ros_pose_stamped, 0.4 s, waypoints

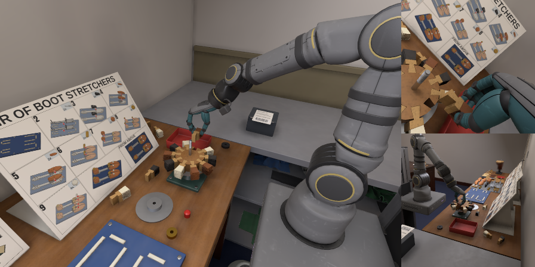R 424 -116 131, 0 -1 -100, 100 0 0, 13, tips 13 26 104, 21 52 105, 5 52 105. Base. Camera 209 430 486, 30 -80 -53, -92 -38 6
pose: {position: {x: 0.4239, y: -0.1163, z: 0.1309}, orientation: {x: 0.707, y: 0.707, z: -0.004, w: 0.000}}
gripper: {position: 0.0131}
thumb: {thumb_x: 0.0127, thumb_y: 0.0264, thumb_z: 0.1042}
index: {index_x: 0.0205, index_y: 0.0518, index_z: 0.1052}
middle: {middle_x: 0.0048, middle_y: 0.0524, middle_z: 0.1051}
base: {forward: 0.0000, left: 0.0000, turn_left: 0.000}

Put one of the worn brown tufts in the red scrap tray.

pose: {position: {x: 0.4797, y: -0.1828, z: 0.1073}, orientation: {x: 0.708, y: 0.707, z: -0.004, w: 0.000}}
gripper: {position: 0.0010}
thumb: {thumb_x: 0.0147, thumb_y: 0.0429, thumb_z: 0.0982}
index: {index_x: 0.0182, index_y: 0.0435, index_z: 0.1022}
middle: {middle_x: 0.0045, middle_y: 0.0445, middle_z: 0.1020}
base: {forward: -0.0001, left: 0.0000, turn_left: 0.000}
